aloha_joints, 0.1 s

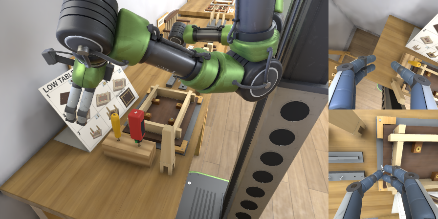R joints 9 -24 106 -35 -75 -98, 302 -308 888, 0 8 -100, -11 99 8, 0, tips 0 -9 145, 12 10 147, -12 5 146. L joints 41 -19 139 47 -111 81, 350 333 1121, 34 13 -93, 31 -95 -2, 33, tips 0 26 145, 12 -25 146, -12 -25 146. Torso joints 816. Base. Camera 56 622 1413, 26 -75 -61, -95 -33 0
[0.711, -0.334, 2.432, 0.819, -1.930, 1.409, 0.26, 0.000, 0.026, 0.145, 0.012, -0.025, 0.146, -0.012, -0.025, 0.146, 0.163, -0.415, 1.853, -0.617, -1.301, -1.712, 0.00, 0.000, -0.009, 0.145, 0.012, 0.010, 0.147, -0.012, 0.005, 0.146, 0.816, 0.000, 0.000, 0.000]

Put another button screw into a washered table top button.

[0.711, -0.334, 2.432, 0.819, -1.930, 1.410, 0.26, 0.000, 0.025, 0.145, 0.012, -0.024, 0.146, -0.012, -0.024, 0.146, -0.194, -0.461, 1.869, -0.606, -1.512, -1.365, 0.00, 0.000, -0.007, 0.144, 0.012, 0.004, 0.145, -0.012, 0.005, 0.146, 0.816, 0.000, 0.000, 0.000]
